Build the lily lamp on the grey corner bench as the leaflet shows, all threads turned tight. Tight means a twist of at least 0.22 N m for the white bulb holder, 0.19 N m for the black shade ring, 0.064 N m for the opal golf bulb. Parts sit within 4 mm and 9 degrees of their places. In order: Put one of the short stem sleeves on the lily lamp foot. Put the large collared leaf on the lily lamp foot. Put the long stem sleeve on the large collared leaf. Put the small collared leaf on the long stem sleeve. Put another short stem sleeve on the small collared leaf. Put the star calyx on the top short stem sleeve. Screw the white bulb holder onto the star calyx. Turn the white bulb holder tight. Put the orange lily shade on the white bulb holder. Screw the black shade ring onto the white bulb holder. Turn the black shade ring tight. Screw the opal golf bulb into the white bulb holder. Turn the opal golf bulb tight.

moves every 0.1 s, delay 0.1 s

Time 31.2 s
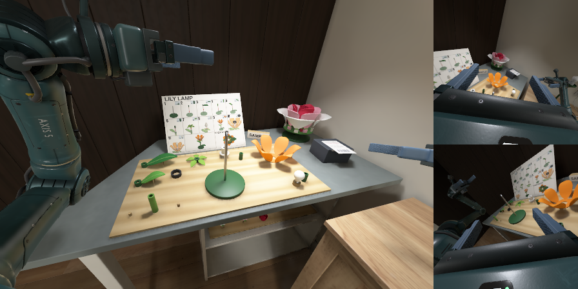C529 R587539318413507549547537580110e616591244 L487498333576506564564495424110e411560312 E510529

hold
R500498500 L500498500
R500493500e500493500 L500493500e500493500
R500485500e500485500 L500486500e500486500
R500479500e500479500 L500479500e500479500
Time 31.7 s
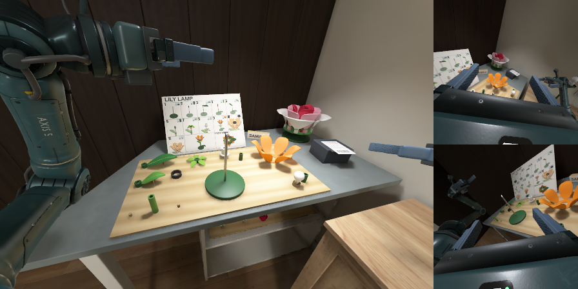C529 R587539318413507549547537580110e616592244 L487498333576506564564495424110e411561312 E510529

R500475500e501476501 L500474500e501475501
R500473500e502475501 L500473500e501473501
R500476500e501477501 L500476499e500476501
R500479500e500479500 L500479500e500479500
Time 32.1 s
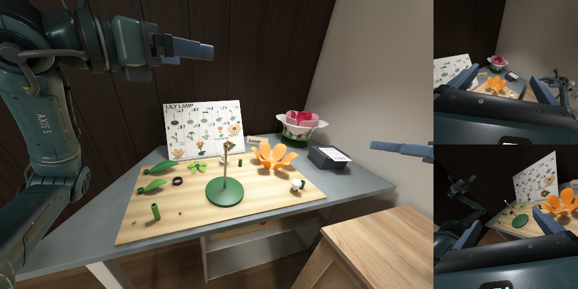C529 R587538318413507549547537580110e616591244 L487496333576506564564495424110e411560312 E510529

R500480500e499479500 L500480500e500480500
R500478500e500478500 L500479500e500479500
R500479500e500479500 L500479500e500479500
R500479500e500479500 L500479500e500479500
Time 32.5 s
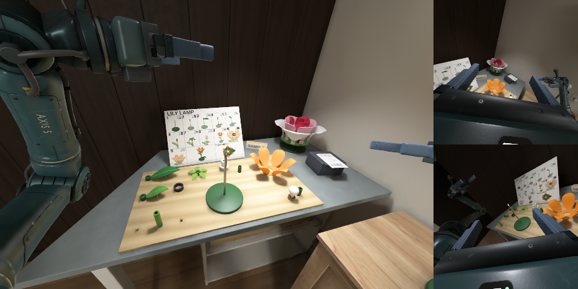C529 R587537318413507549547537580110e616590244 L487496333576506564564495424110e411559312 E510529

R500480500e499480500 L500480500e500480500
R500480500e500479500 L500479500e499479500
R500483500e499481499 L500482500e499482499
R500488500e498485497 L500488500e498487498
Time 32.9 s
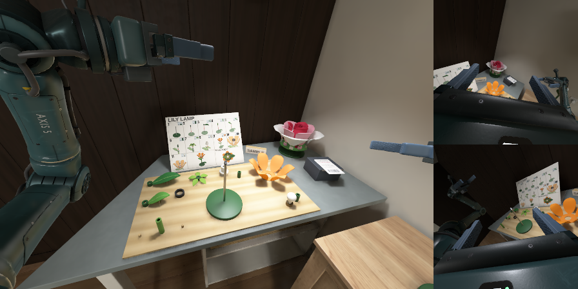C529 R587538318413507549547537580110e616590244 L487497333576506564564495424110e411559312 E510529

L500495500
R500499500
hold
hold
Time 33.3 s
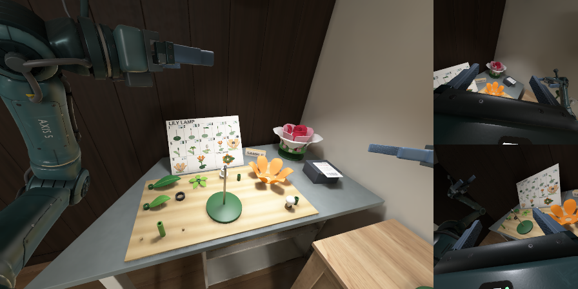C529 R587540318413507549547537580110e615591243 L487498333576506564564495424110e411560312 E510529

hold
B501499501
B504496510
B510489525
B517482542
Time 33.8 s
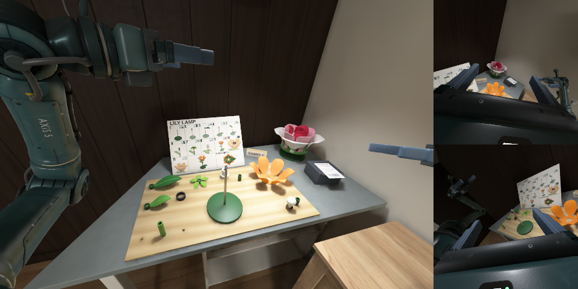C529 R587539318413507549547537580110e615591242 L487498333576506564564495424110e411560313 E510529

B523476555
B527472564
B529470570
B529471570
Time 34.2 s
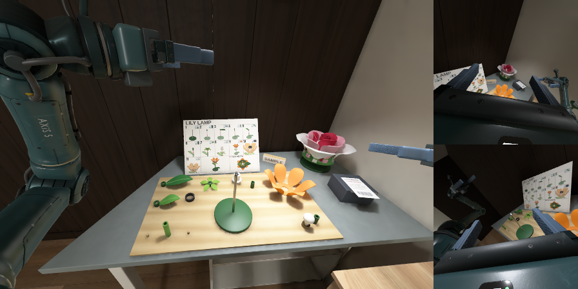C529 R587539318413507549547537580110e616591244 L487498333576506564564495424110e411560312 E510529

B527473566
B524476557
B519481545
B512487529
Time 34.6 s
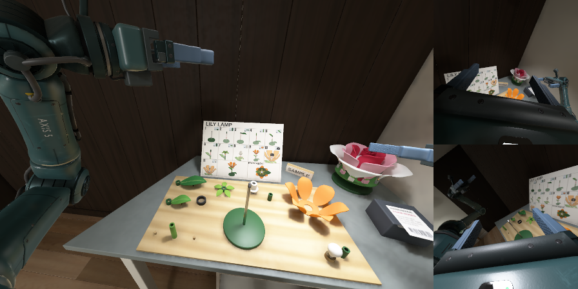C529 R587540318413507548547538580110e615591244 L487498333576506564564495424110e410560312 E510529

B504495513
hold
hold
hold
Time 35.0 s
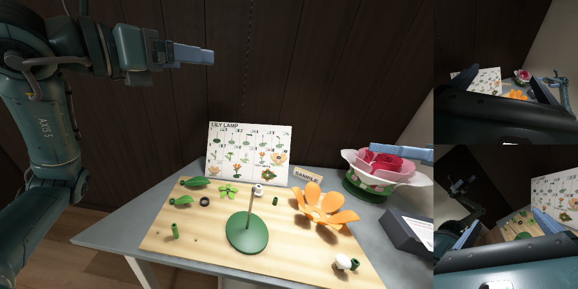C529 R587539318413507548547537580110e616591244 L487498333576506564564495424110e411560312 E510529

hold
hold
hold
E499502
E488517
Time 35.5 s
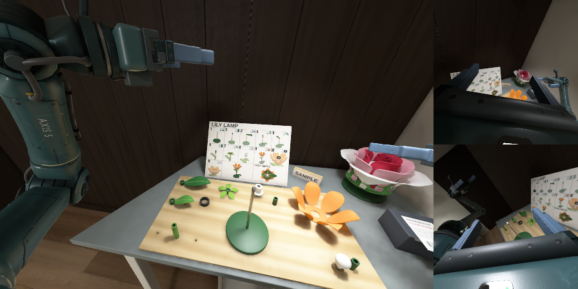C529 R587539318413507549547537580110e616591244 L487498333576506564564495424110e411560312 E510529

E471538
E460554
E463550
hold
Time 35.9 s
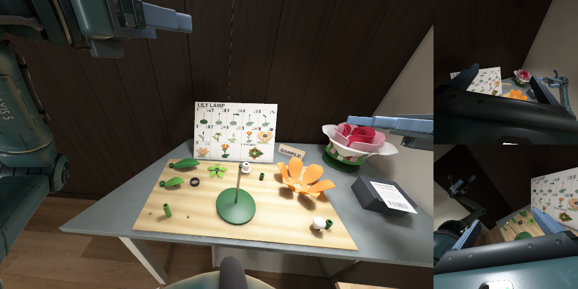C539 R575536330407507537537537585110e613587260 L473494332567506574574495433110e401556301 E502539

hold
hold
hold
hold
hold
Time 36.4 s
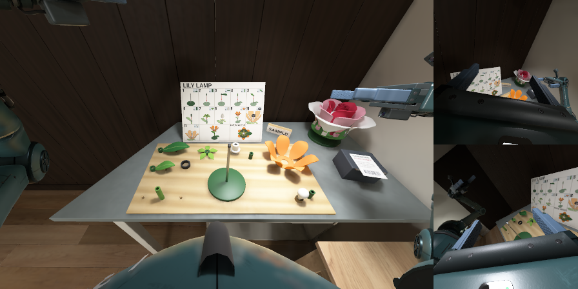C542 R571535333406507533533537587110e611586265 L470493332565506576576495436110e398555297 E500542

hold
R494509504499501499460 L497510503499500501460
R488520510498503498460 L494521507498501502460
R480534518495508495460 L491533511495501505460
R475546525490515491460 L489541513492502509460
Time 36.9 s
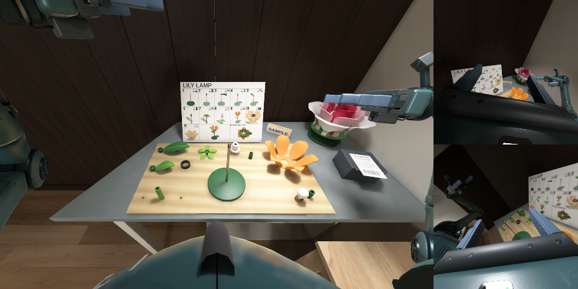C542 R567540336407509536537538585093e610588264 L468499334565509575576495435092e397559296 E500542

R473555529484524485460e503505485 L487546514488503514467
R474558530480530481463e508496491 L486548513484504517500
R477557528479534479500e507489505 L486548512482505519500
R480554525478536478500e498489524 L486547511482505520500
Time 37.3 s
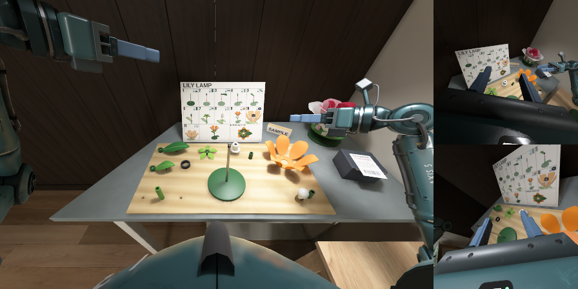C542 R556563348430540559571543555057e611590259 L463518339564536568574498432056e391563290 E500542

R481554524477537478500e480494545 L486546511481505521500
R481555524476538478500e460498558 L485547511480505522500
R479554523478536478500e451495559 L484547511481504521500
R477553521480533480500e454484556 L484547511483504519500e495485498
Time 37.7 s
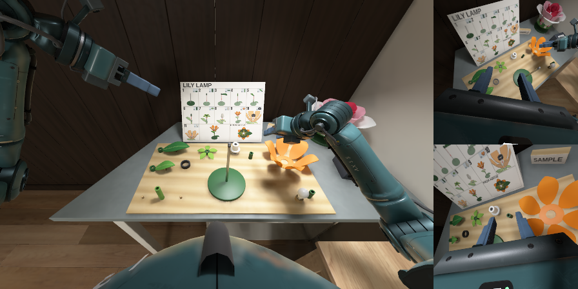C542 R546589359489579561597521491042e598587281 L456541344549574546568500427055e391558291 E500542

R478550518485525484500e465479543 L484545511487503515500e489485494
R481548516490517489500e474481531 L484542512490502511500e494494494
R488540511495509494500e486487517 L488534510493502507500
R495530506e497493506 L492524508
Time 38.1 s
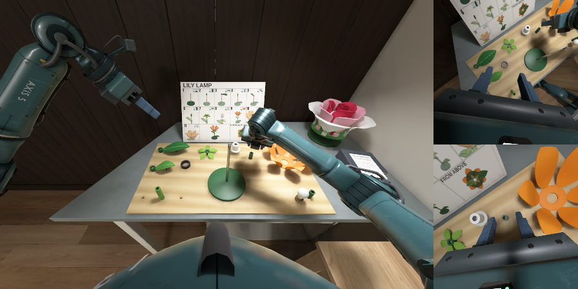C542 R539607365518586547593500463042e587580294 L450556349537587532565500424055e388555289 E500542

R500516502e503497500 L497512504
R500506500e503499499 L499504501
R500501500 L500500500500500501500
L500500500
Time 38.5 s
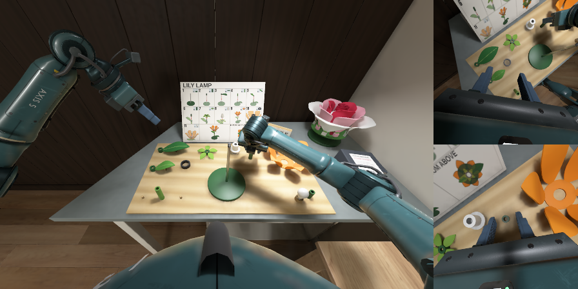C542 R538613367519586546593500462042e587578296 L449561350536588530565500424055e388557289 E500542

hold
R500501500
R500506501e501498500
R500514503e503495501
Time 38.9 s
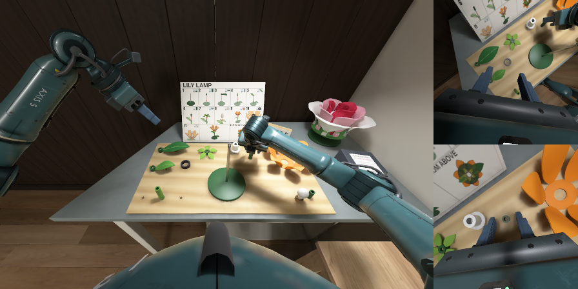C542 R538613367519586546593500462042e587578296 L449561350535588530565500424055e388556289 E500542

R500518503500501501500e502497501
R500519503e500504498
R499517502e498506497
R499514501501500500469
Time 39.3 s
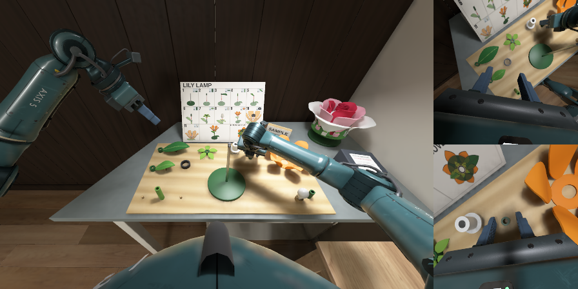C542 R538620368519587546592501462042e587577296 L449561350535588530565500424055e388556289 E500542

R500508500
hold
hold
hold
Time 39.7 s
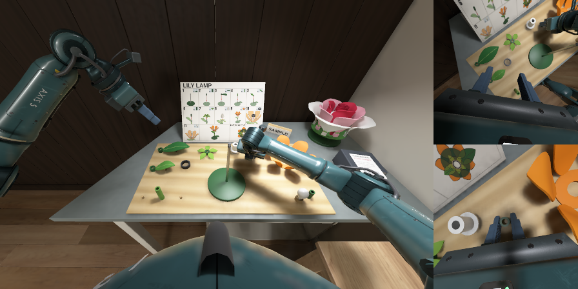C542 R538623368519586547592501462016e587579295 L449561350535588530565500424055e388557289 E500542

hold
hold
R500500500500500500493
hold
hold
R500500500500500500504
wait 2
R500489500 L495509506500500499491
R499475498500499500500 L490520512501501498500
R493460491500494500500 L484534520502505496500
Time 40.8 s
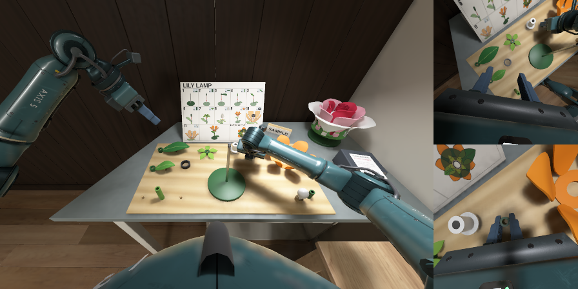C542 R538622368519586547592501462016e587579295 L448562351536588530565500424049e388557288 E500542

R487450483500488500500 L480543526504508494500
R480446475499476500500 L477549529505511492500
R475446469499464500500 L477551530507514490500
R473447465500455500500 L477552531508515488500
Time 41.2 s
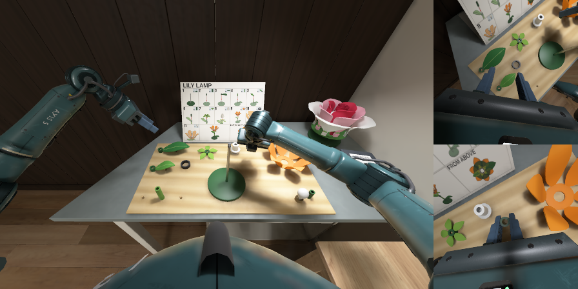C542 R532600360506586550599501486016e594570296 L439582363548582529554498416046e386567282 E500542

R472447463500451500500 L477552531507514489500
R472447463500451500500 L480550528505511492500
R473448463500456500500 L484547523504507494500
R475455464500467500500 L492538514503504497500
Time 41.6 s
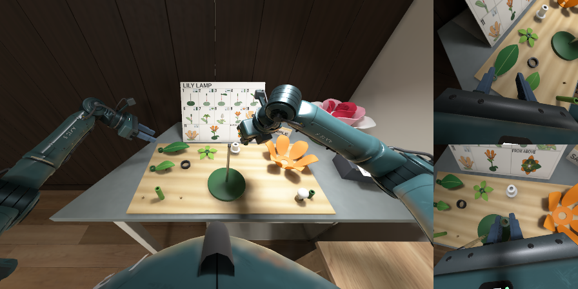C542 R522581346477586546590500544016e599563296 L431601374563573526539499408046e392572285 E500542

R478465466499478500500 L499527506
R482482472499489500500 L502514502
R487496479500496500500
R493502489500499500500
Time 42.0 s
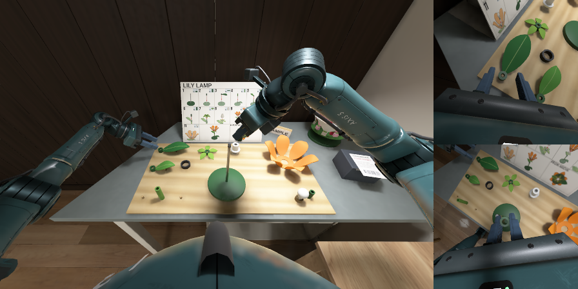C542 R513566331464586535569500572016e596557299 L429613378566570526536501407046e397575288 E500542

R497501496
hold
hold
R496501504
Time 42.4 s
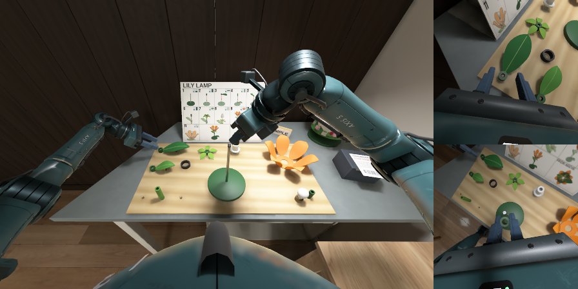C542 R511567329464586535569500573016e596557300 L429613378566571526536501407046e397575288 E500542

R491502506
R489503507
R490502507
R494503505
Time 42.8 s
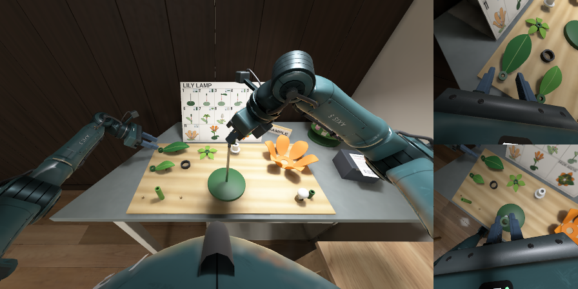C542 R508567331464587534569500573016e593557301 L429613378566571526536501407046e397575288 E500542

R498504501
R500504500
R500504500
R500504500
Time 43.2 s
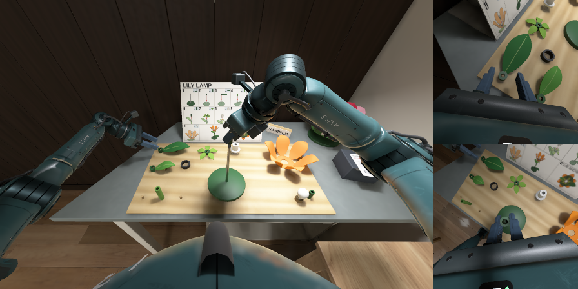C542 R507569332464586535569500573016e592558302 L429613378566571526536501407046e397575288 E500542

R500504500
R500504500
R500505500
hold
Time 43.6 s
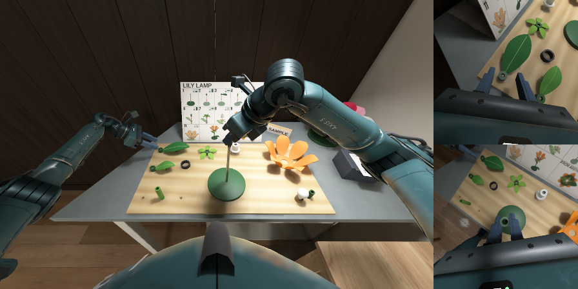C542 R507571332464586535569500573016e592559301 L429613378566571526536501407046e397575288 E500542

hold
hold
R500507500 L503511503500500499500
R500514500 L506522505499499499500
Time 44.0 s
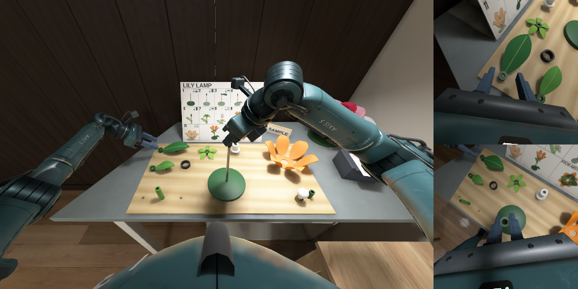C542 R507571332464586535569500573016e593559301 L429613378566571526536501407046e397575288 E500542

R500518500 L507526504
R500519500501500501500 L504521502500500500473
R500525500504500504500 L501513500
R499530501506500507500
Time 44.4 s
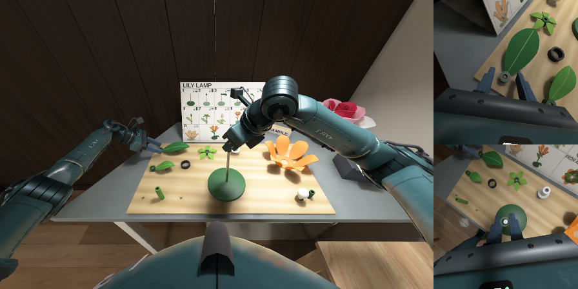C542 R507578332463586535569500573016e594562299 L431622379567570526536500407045e401577290 E500542

R499534501508500508500
R499535501509500508500
R499535501508500509500
R499535501507500508500 L499500500500500500495
